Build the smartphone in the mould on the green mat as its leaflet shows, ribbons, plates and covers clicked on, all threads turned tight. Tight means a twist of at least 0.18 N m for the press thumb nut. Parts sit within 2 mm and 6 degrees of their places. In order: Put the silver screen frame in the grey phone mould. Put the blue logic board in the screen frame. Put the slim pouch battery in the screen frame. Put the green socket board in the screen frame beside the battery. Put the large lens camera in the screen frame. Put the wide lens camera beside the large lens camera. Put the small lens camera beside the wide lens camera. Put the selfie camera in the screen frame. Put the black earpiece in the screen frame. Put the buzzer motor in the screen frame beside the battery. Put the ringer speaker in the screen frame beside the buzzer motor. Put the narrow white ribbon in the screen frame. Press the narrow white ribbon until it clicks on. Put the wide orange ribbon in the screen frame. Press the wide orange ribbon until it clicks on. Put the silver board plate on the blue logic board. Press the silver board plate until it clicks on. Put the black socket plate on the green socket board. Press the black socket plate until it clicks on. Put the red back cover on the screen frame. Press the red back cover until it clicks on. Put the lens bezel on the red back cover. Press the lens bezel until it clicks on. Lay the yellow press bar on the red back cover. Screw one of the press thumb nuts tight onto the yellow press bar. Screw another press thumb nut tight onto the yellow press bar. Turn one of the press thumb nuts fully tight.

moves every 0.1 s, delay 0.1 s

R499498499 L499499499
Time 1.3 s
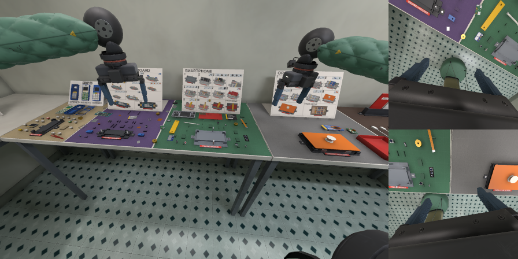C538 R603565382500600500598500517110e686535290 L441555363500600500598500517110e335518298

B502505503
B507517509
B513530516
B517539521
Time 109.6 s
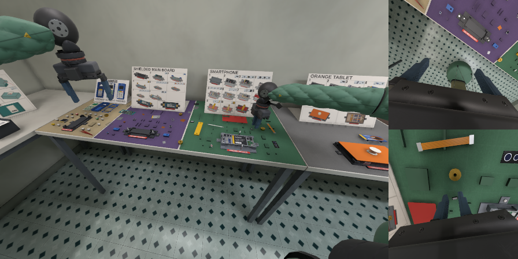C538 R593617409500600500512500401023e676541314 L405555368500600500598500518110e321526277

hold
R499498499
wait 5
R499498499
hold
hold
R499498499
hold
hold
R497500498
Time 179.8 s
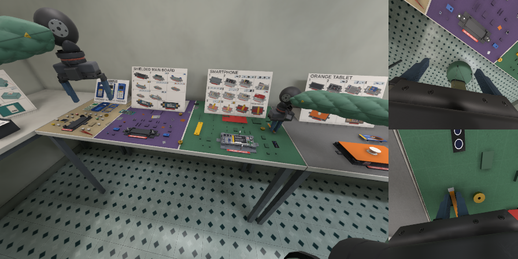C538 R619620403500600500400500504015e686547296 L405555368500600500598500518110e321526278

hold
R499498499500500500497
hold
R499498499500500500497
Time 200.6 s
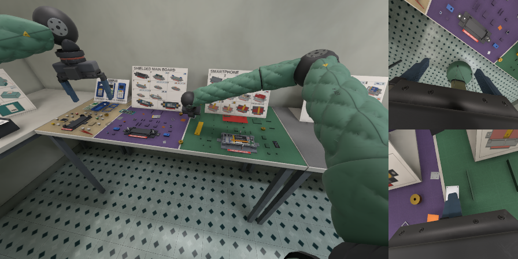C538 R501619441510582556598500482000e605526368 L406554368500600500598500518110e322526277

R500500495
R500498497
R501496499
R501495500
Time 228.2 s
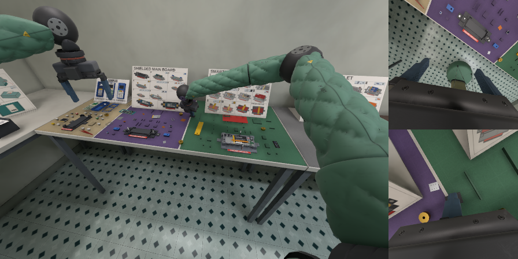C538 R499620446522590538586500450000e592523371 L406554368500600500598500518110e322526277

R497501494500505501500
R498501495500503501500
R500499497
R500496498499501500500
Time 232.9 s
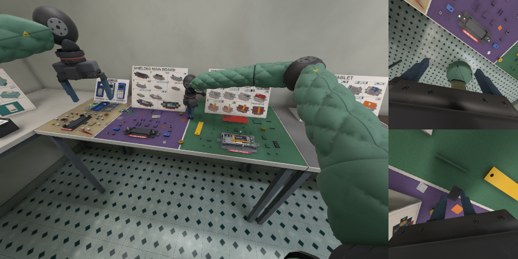C538 R496616439491600497535500406033e604533370 L406554367500600500598500518110e322526277

R501499497496537522500e533520491
R500498498498533521500
R500498498500524515500
R501499498501514509500
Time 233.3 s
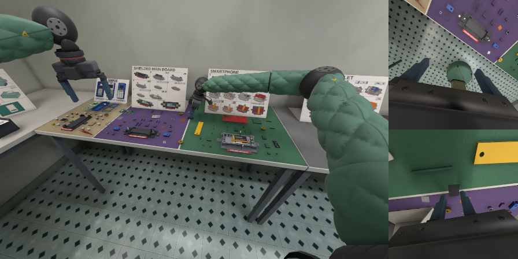C538 R496616439465594503491500400033e616538366 L406554367500600500598500518110e322526277

R500499499501507505500
hold
hold
hold
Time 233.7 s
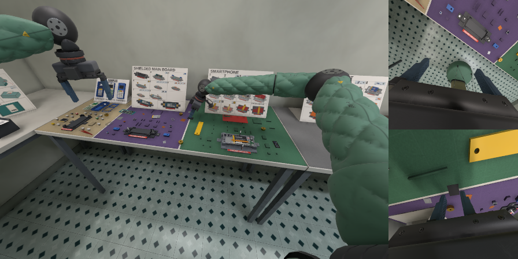C538 R496616439460591507482500402033e621539364 L406554368500600500598500518110e322526277

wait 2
R498501499
R495503499
R494505498
R495506499
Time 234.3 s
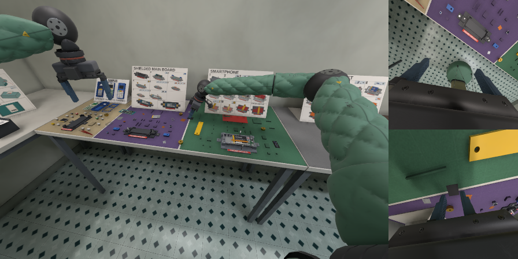C538 R494617439460591507482500402033e619540365 L406554367500600500598500518110e322526277

R498505499
R500503499
R501502499
R501501499
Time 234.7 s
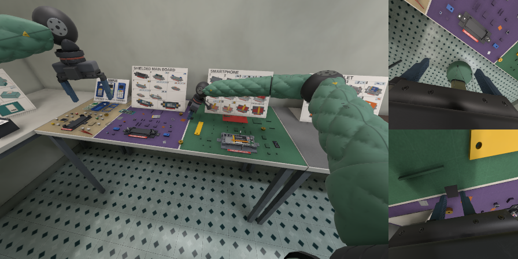C538 R493620439460591507482500402033e618541365 L406554367500600500598500518110e322526277

hold
hold
R501499499500500500497
hold
hold
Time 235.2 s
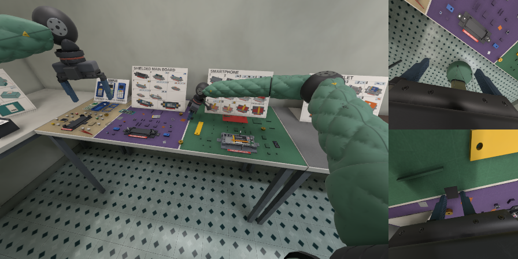C538 R493620439460591507482500402030e618541365 L406554367500600500598500518110e322526277

R501498499500500500497
hold
R501498500501500500497
hold
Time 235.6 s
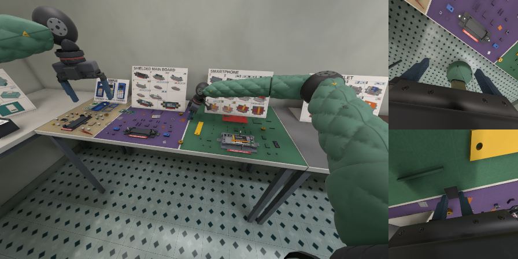C538 R493620439460591507482500402027e618541365 L406554367500600500598500518110e322526277

R501499499500500500500
hold
hold
R501495499
R502491499
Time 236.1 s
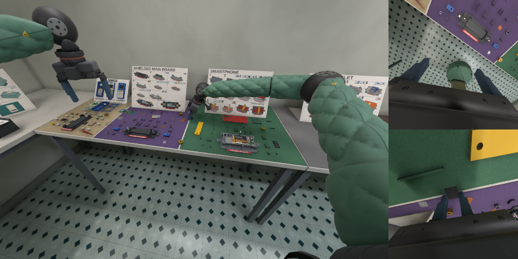C538 R493620439460591507482500402026e618541365 L406554367500600500598500518110e322526277

R504485497500502500500e497495501
R508482493500504500500e504491497
R516480487500508500500
R525482481500513500500
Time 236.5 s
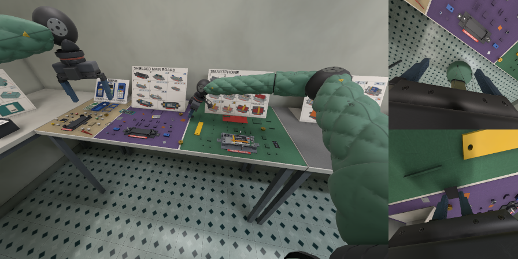C538 R497614436461591510476500403026e623536363 L406555367500600500598500518110e322526277

R535487473500518500500
R542493468500522500500
R546497465500524500500e539489472
R547499464500525500500e537491471
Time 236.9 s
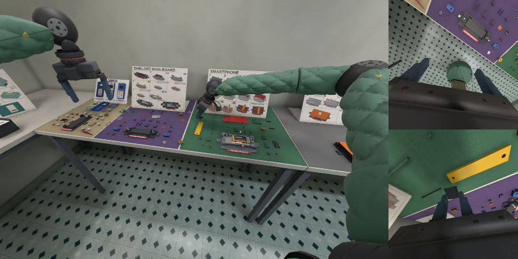C538 R513610423466591522447501415026e640529351 L406554368500600500598500518110e322526277

R547499463500526500500
R548499463499526500500
R549499462499526500500
R549499463499526500500e532506468
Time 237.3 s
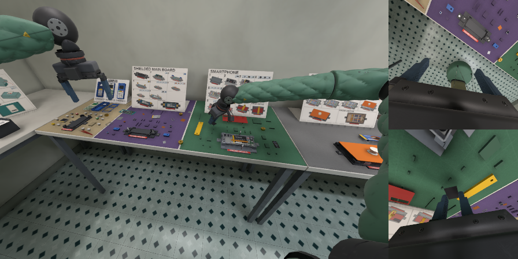C538 R531610410474591532422500438026e653529340 L406554368500600500598500518110e322526277

R547500463500526499500e529506469
R547499464500526499500e528509468
R547499464499526500500e527514467
R547500464499526500500e526515466
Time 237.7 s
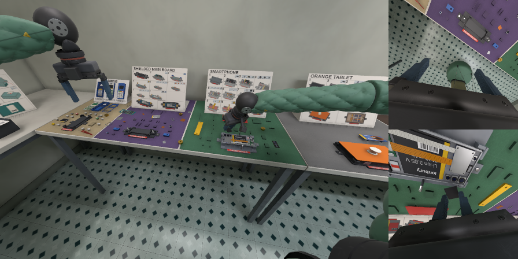C538 R554610393490591540403499477026e672534319 L405554368500600500598500518110e322526278

R545502465499524499500e524515467
R542503468499522499500e520514469
R533503474500518499500e515513476
R524504480499514499500
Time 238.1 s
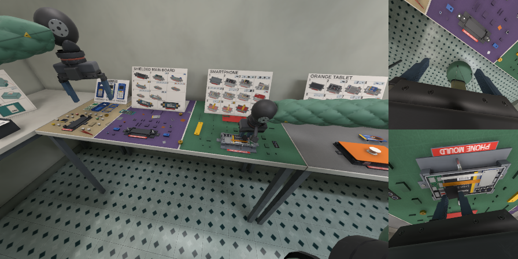C538 R571611380503591541400499509026e682541304 L405554368500600500598500518110e321526278

R515504488499509499500
R508503494500505499500
R503501497
hold
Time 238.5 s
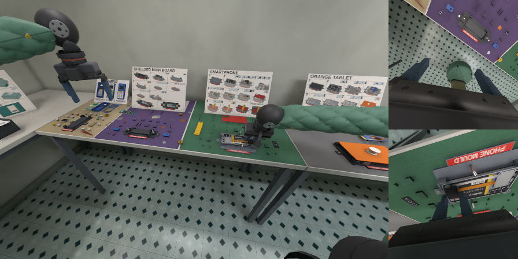C538 R575613376507591541402500518026e684544300 L405555368500600500598500518110e321526278

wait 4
R499499499
R498499499
hold
hold
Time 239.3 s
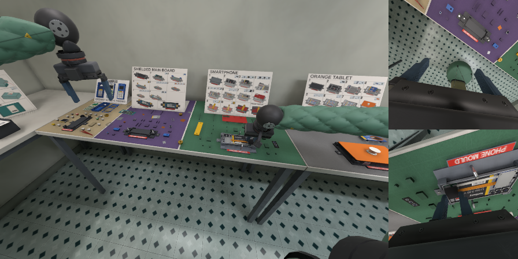C538 R575614376507591540402500518026e684543301 L405555368500600500598500518110e321526278

hold
R499499499499500500500
R499501498498501501500
R500501499498501500500
R500500499499500500500
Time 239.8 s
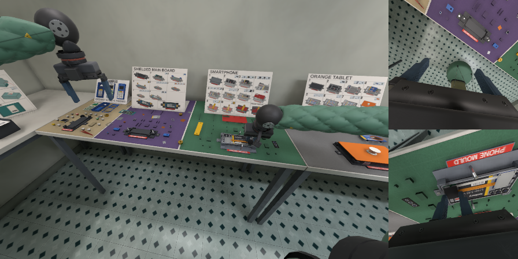C538 R575614376507592539402500519026e683543301 L405555368500600500598500518110e321526278

hold
hold
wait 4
R500499499500499500500
hold
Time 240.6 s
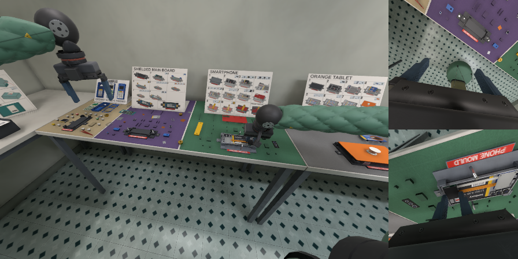C538 R575614376507592538402500518026e683543301 L405555368500600500598500518110e321526278

hold
R500498499
hold
R500498499500500500513
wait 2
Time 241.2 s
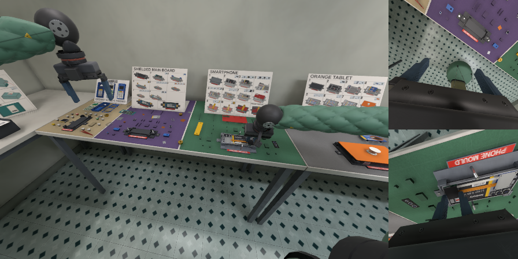C538 R575614376507592538402500517026e684544301 L405555368500600500598500518110e321526278

hold
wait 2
R499497499
R499496499499500500461
R499496498493500501500
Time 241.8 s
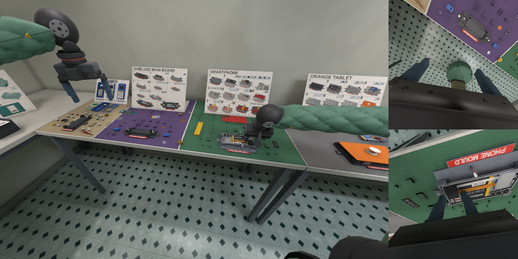C538 R575614376507593537402500518039e683543301 L405555368500600500598500518110e321526278

R499496496486500502500
R499498495479500504500
R499501494475500505500e488489519
R499501495481500504500
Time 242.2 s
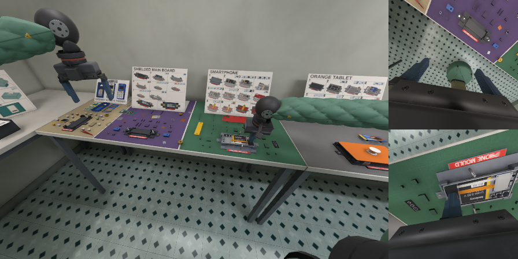C538 R575614374502599510402500518000e681540305 L405555368500600500598500518110e321526278

R499500497489500502500
R499501497
R500503498
R500506499
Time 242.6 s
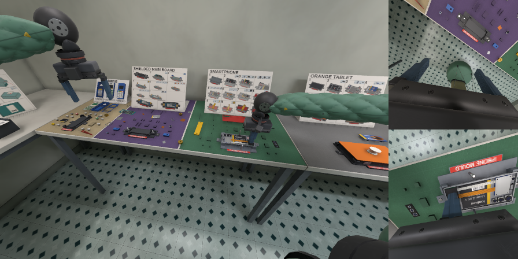C538 R574615374500600500402500517000e680539307 L405554368500600500598500518110e321526278

R500507499
R500507499
R500506499
R500502499
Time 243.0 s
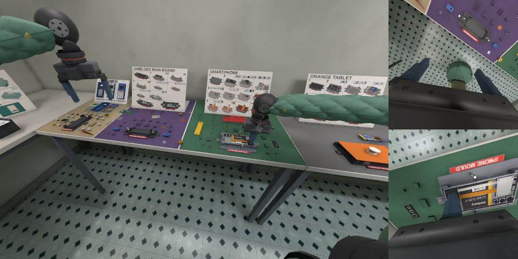C538 R575616374500600501402500517000e680540307 L405554369500600500598500518110e322526279

R500498499
R500497499
R500497499500500500500
hold
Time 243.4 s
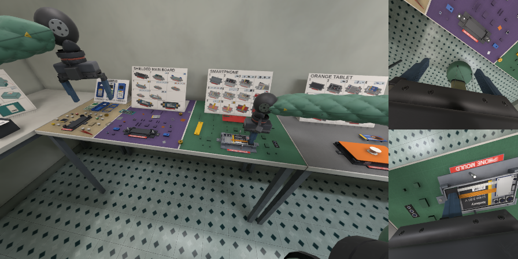C538 R575615374500600500402500517000e680540307 L405554368500600500598500518110e322526278

hold
R499495499
R499491501500499500500
R499488506500495500500
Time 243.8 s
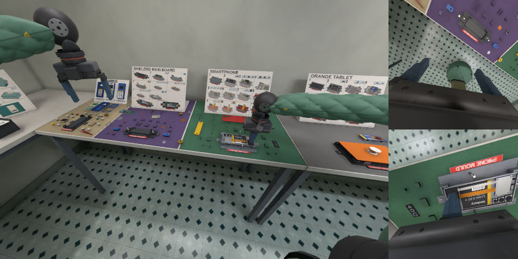C538 R574613374500600500401500517000e680539307 L405554368500600500598500518110e321526278

R499486513500490500540
R498486524500481500540e487486519
R497487535500473500540
R497491546500466500540
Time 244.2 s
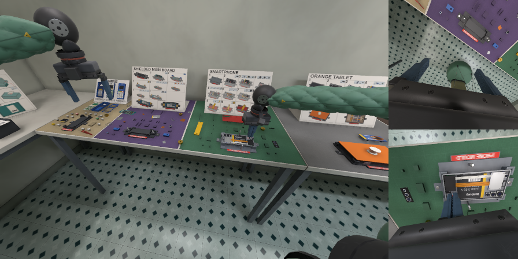C538 R574609382500600500400500496012e678537310 L405554368500600500598500518110e321526278

R497496553501461500540
R497498556501458500540e473489536
R497498557501456500522
R497498556501457500500
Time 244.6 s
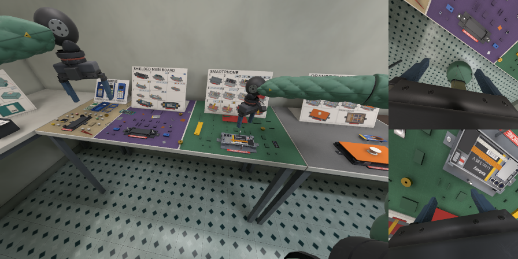C538 R573608408500600499424499435084e667531325 L405555368500600500598500518110e322526278

R497500556501458500500
R497504548501464500500e470500533
R497509540501469500500
R498511527501479500500
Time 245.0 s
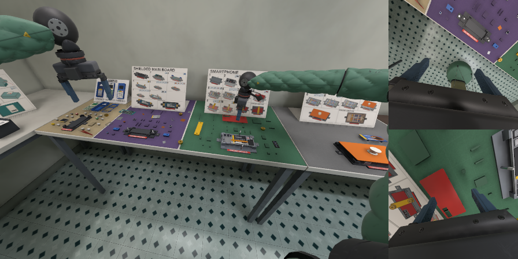C538 R572610429500600499470499405084e656531337 L405554368500600500598500518110e322526277

R500512517501487499500
R501510507501493500500
R500507501
R500504499
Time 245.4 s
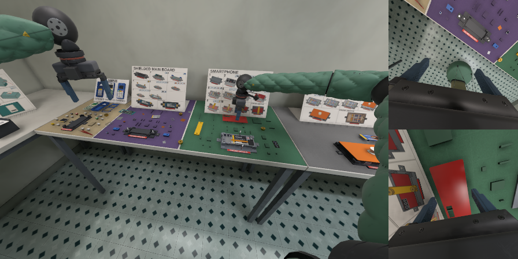C538 R572615434500600500483500402084e654533340 L406554368500600500598500518110e322526277

hold
hold
hold
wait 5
R497500499
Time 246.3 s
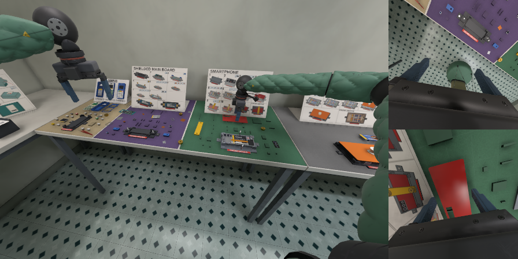C538 R572615434500600500482500402084e654534340 L405554368500600500598500518110e322526277

R494502499
R493504500
R494505500
R496505499
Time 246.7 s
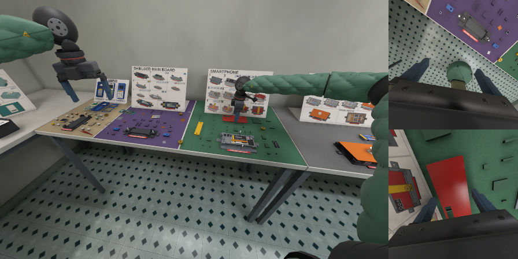C538 R570617435500600500482500402084e652534341 L405554368500600500598500518110e322526277

R499504499
R500502499
R500500499
R500499499
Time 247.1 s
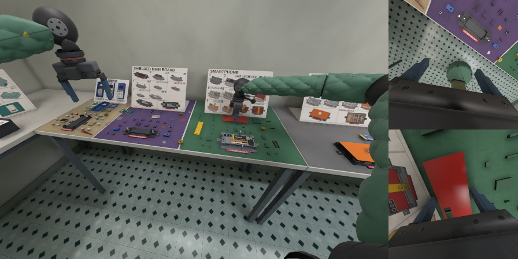C538 R569619435500600500482500402084e652535342 L406554368500600500598500518110e322526277

R500499499
hold
hold
R500498499500500500497
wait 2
R500499499500500499497
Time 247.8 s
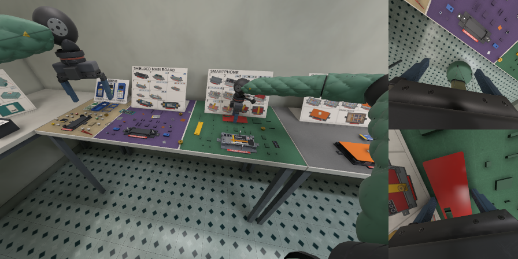C538 R569619435500600500482500402081e652535342 L405554368500600500598500518110e322526277

hold
R500498499500500500497
R500498499
R500498499501500500497
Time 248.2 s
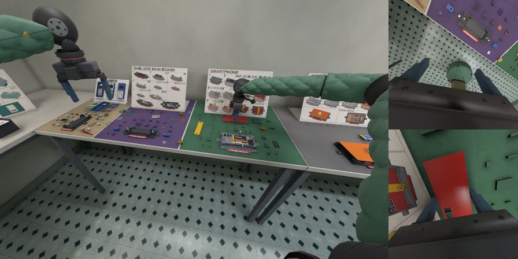C538 R569619435500600500482500402076e652535342 L406554368500600500598500518110e322526277

hold
R500498499500500500500
hold
hold
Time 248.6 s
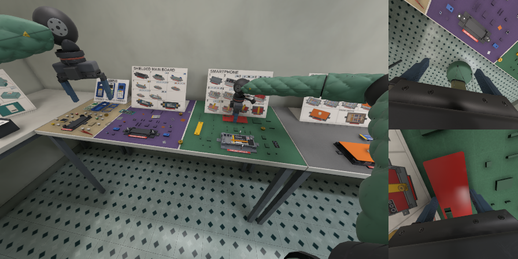C538 R569619435500600500482500402075e652535342 L406554368500600500598500518110e322526277

R500499499500500500509
hold
R500498499
hold
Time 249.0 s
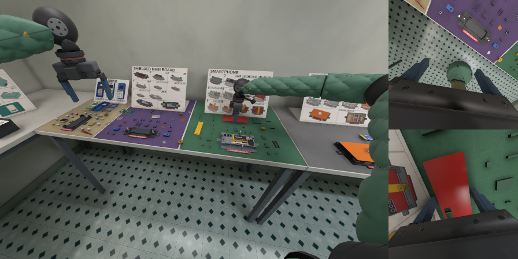C538 R569619435500600500482500402084e652535342 L406554368500600500598500518110e322526277

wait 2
R500494499
R501490499e495497504
R502488498e495496504
R502489498e496497503
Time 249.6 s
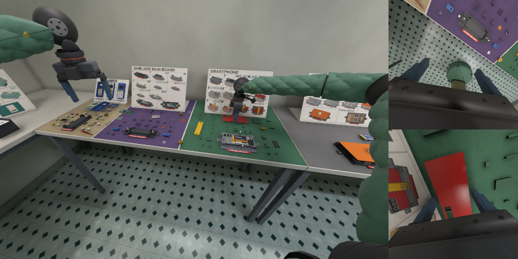C538 R569617435500600500482500402084e652533342 L406554368500600500598500518110e322526277

R501493499
R500497499
hold
hold
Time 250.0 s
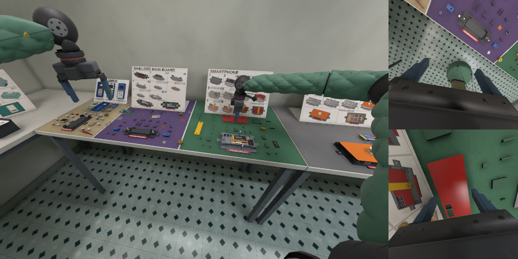C538 R570615435500600500482500402084e652533341 L405554368500600500598500518110e322526277

hold
R497500499
R494502500
R493504500
R494505500
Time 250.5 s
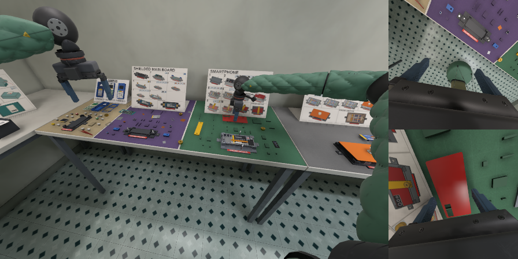C538 R568616435500600500482500402084e651533342 L405554368500600500598500518110e321526277

R497505499
R499504499
R500502499
hold
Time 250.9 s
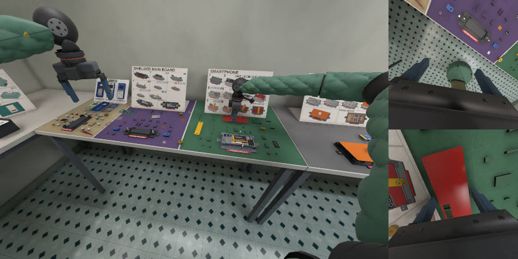C538 R567619435500600500482500402084e650534343 L406554368500600500598500518110e322526277

R500499499
hold
R500499499
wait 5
R500494499
R499490499
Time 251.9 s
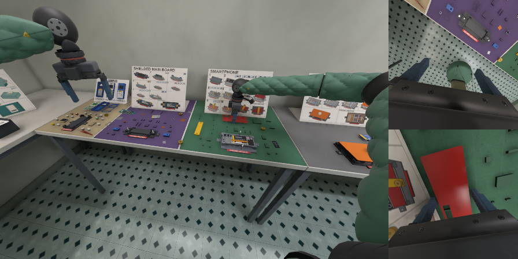C538 R567620435500600500482500402084e650534343 L406554368500600500598500518110e322526277

R499488499
R499489499
R500492499
hold
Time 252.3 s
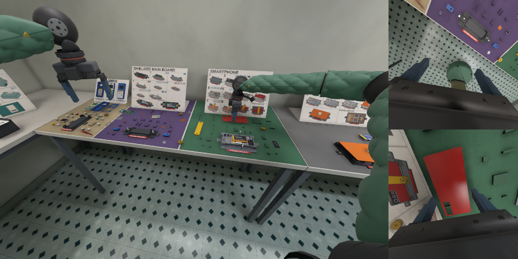C538 R567615435500600500482500402084e651533343 L406554368500600500598500518110e322526277

hold
hold
hold
R497501500
R494503500
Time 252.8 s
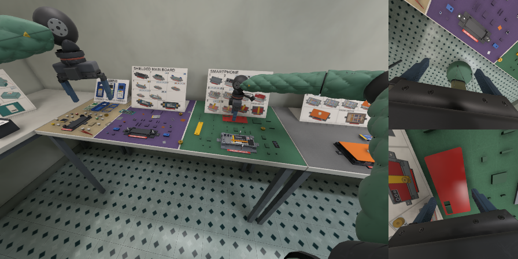C538 R566616435500600500482500402084e650533343 L406554368500600500598500518110e322526277

R493505500
R495505500
R497505500
R499504499
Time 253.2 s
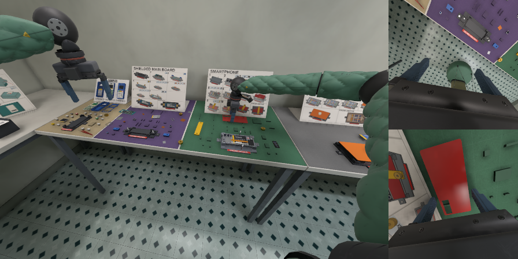C538 R564618435500600500482500402084e649534344 L406554368500600500598500518110e322526277

R500502499
R500501499
hold
hold
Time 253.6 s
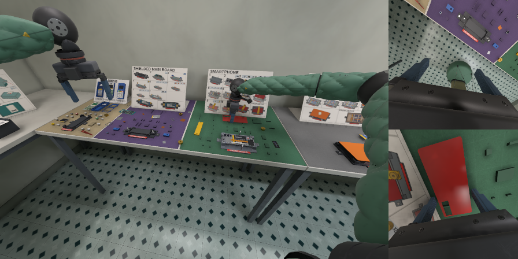C538 R564620435500600500482500402084e648535345 L406554368500600500598500518110e322526277

hold
R500498499500500500497
hold
R500498499500500500497
R500498499500500500497
